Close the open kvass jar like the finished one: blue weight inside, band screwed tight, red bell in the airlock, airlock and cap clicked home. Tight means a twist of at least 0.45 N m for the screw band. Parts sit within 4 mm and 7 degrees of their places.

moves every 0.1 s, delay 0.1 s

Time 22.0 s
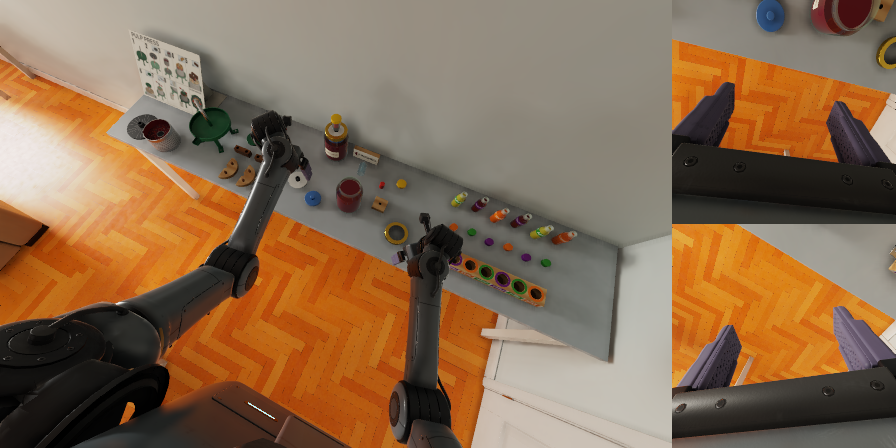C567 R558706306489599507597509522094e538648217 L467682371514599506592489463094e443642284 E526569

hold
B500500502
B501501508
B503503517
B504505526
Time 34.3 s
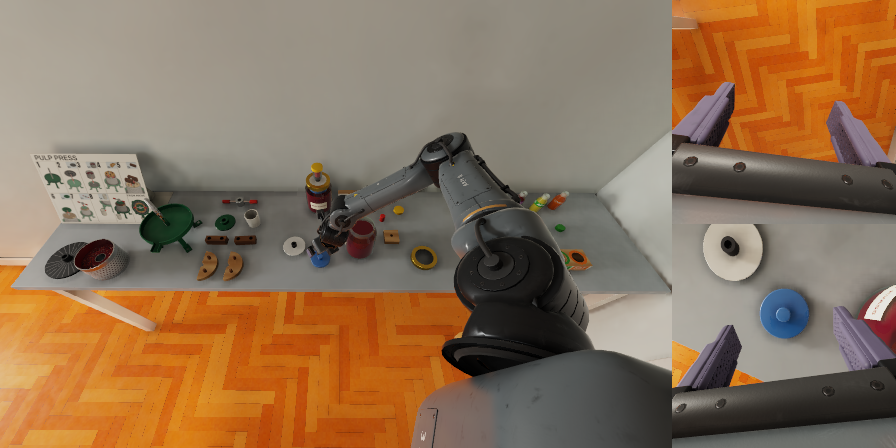C554 R488705374478592533583500555094e562591360 L376686191493599513530489595094e465643175 E432554

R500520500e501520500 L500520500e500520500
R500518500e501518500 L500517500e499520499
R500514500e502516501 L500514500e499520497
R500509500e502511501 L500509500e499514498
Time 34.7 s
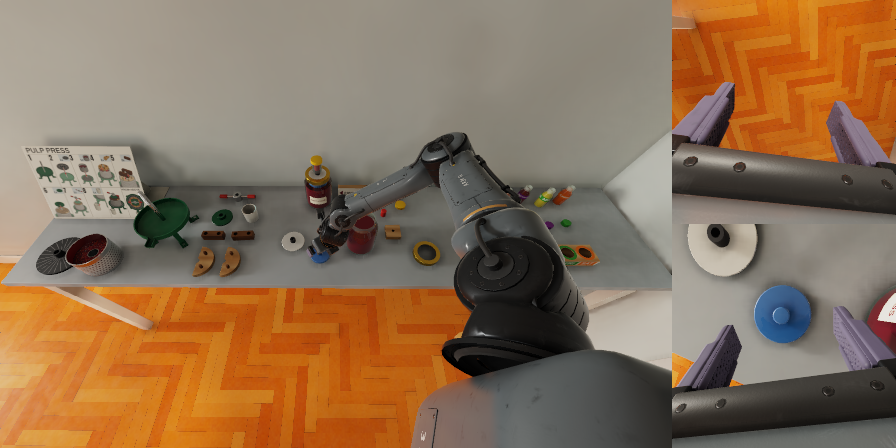C554 R487706374478592533584500555094e561592359 L374687192493599513531489595094e462644174 E432554

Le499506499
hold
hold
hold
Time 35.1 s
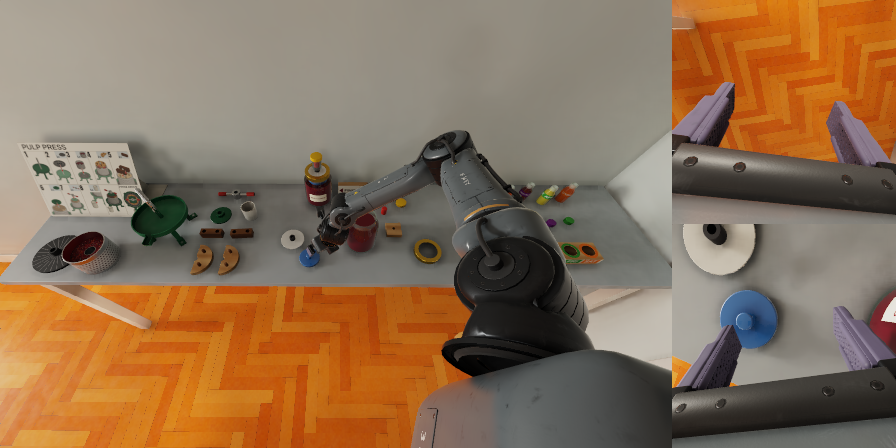C554 R487702372478592533583500556094e562590358 L375682189493599513530490595094e464642172 E432554

hold
R494501496 L500501500
R487501492
R479501488
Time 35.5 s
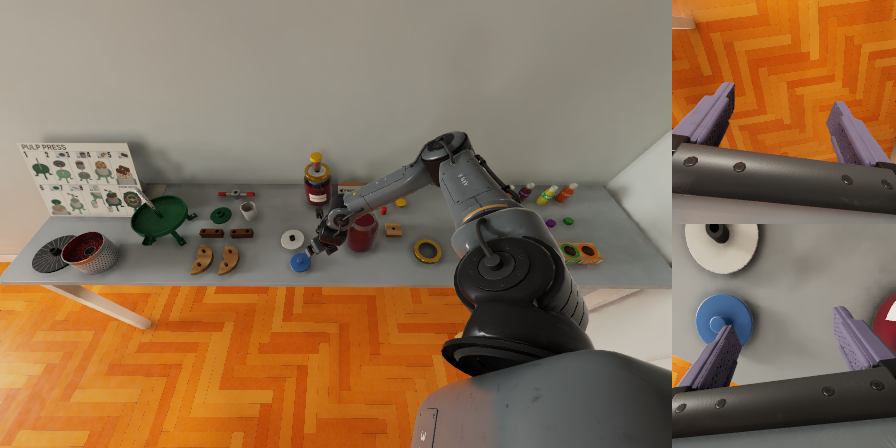C554 R486702371478592533583500556094e561590358 L375683189493599513530489595094e464642172 E432554

R475502486500499500500
R475507488
R480513493501500500460
R486518500501500500460
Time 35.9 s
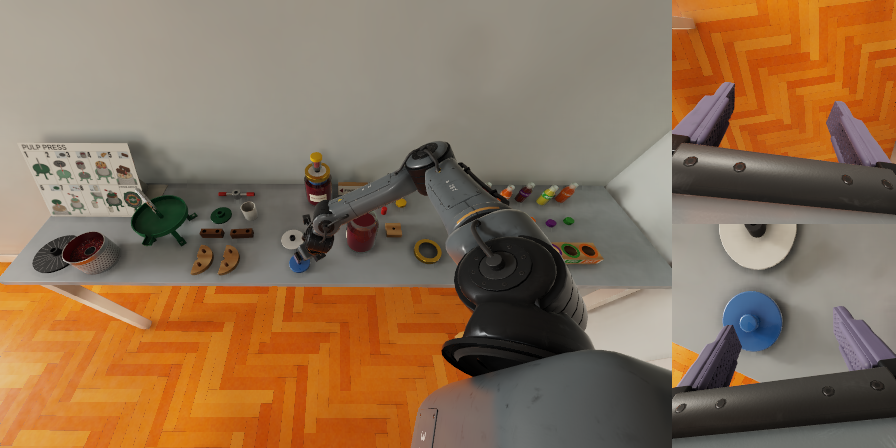C554 R474705366478592533583500556094e551597357 L375683189493599513530490595094e464642172 E432554

R492521505500500500460
R496519507
R498515505
R499508503500500500460
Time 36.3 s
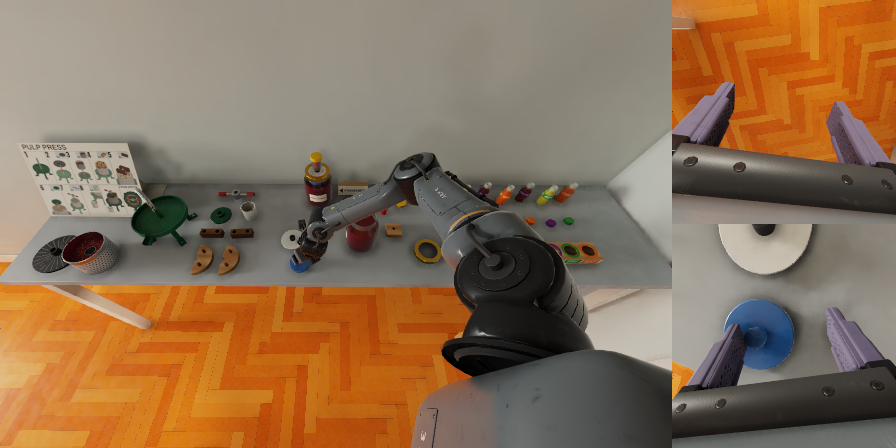C554 R471713368477592533583500556067e547602355 L375683189493599513530490595094e464642172 E432554

R501503502500500500469
R503503502501500499460
R503503502501500499460
R504503502501500499462
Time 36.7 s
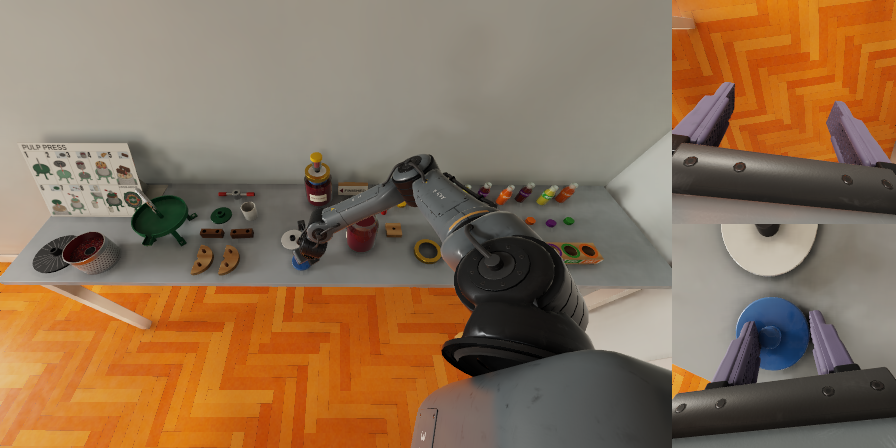C554 R474714370477592533583501556047e551603356 L378684192493599513531489595094e466644174 E432554

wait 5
R503503499500500500490
hold
hold
R504495500
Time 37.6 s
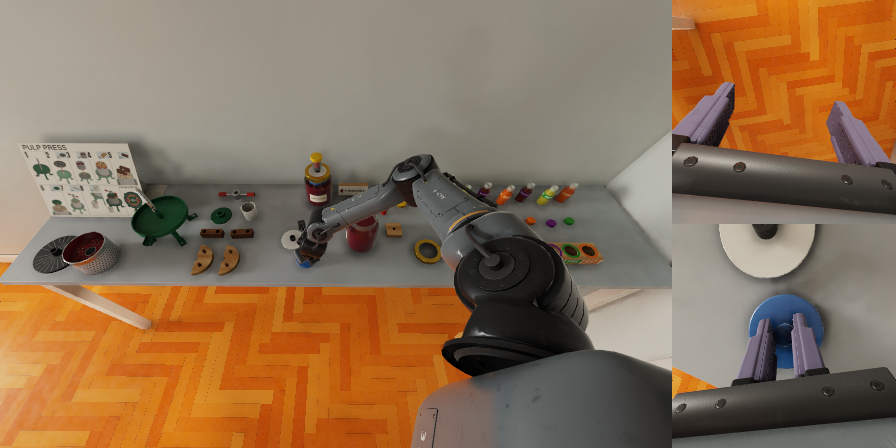C554 R471713368477591533583500556021e547602355 L375683189493599513530489595094e464642172 E432554

R506485500500502499500
R511472504500505500500
R518463506500508500500
R526459508500509500500
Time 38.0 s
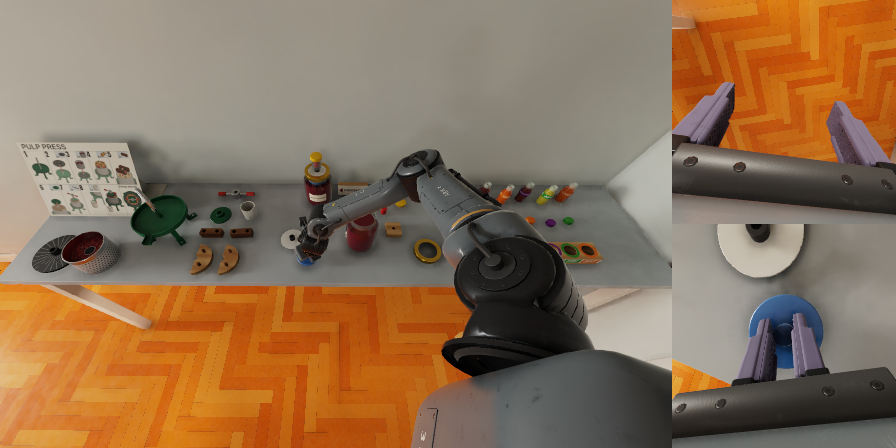C554 R474707369479592534585500553021e550598357 L375683189493599513530490595094e464642172 E432554

R529458508500510500500
R529458508500510500500
R528457507500510500500
R528456507499511500500
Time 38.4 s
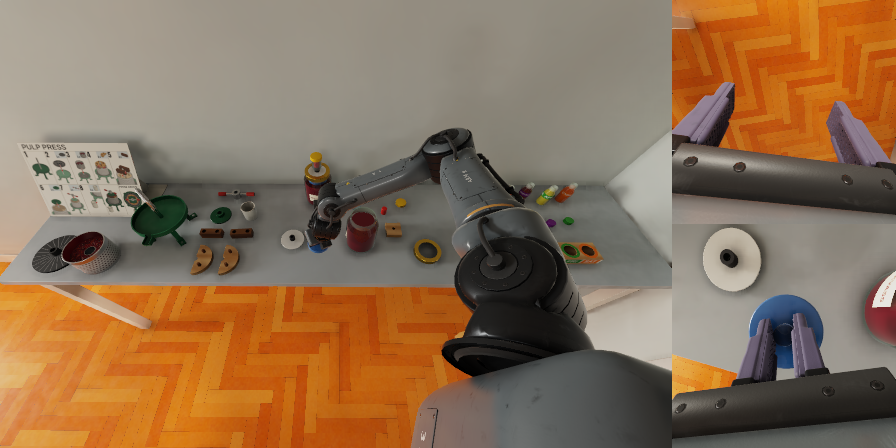C554 R487686372484591537592500539021e565584359 L375683189493599513530489595094e464642172 E432554

R528457507500511499500
R529462506500510499500
R530469506500509500500
R526483508500507500500
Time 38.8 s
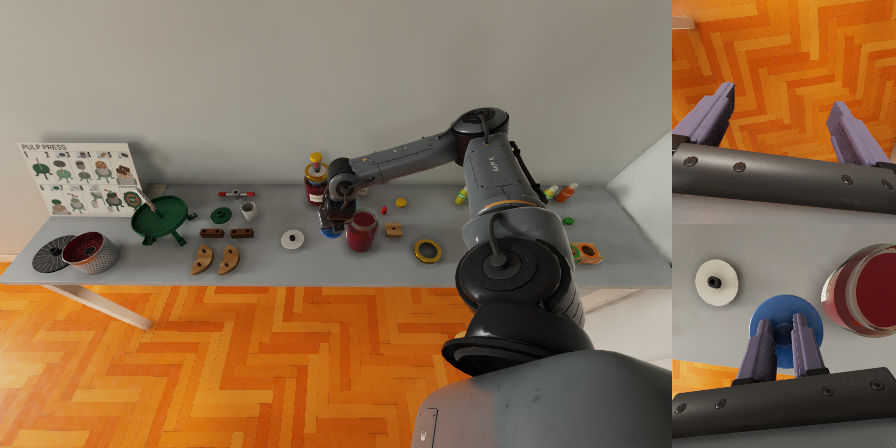C554 R498670375490592539597500526021e572576359 L375683189493599513530489595094e464642172 E432554

R519495508500505500500
R509500505
hold
R500500500
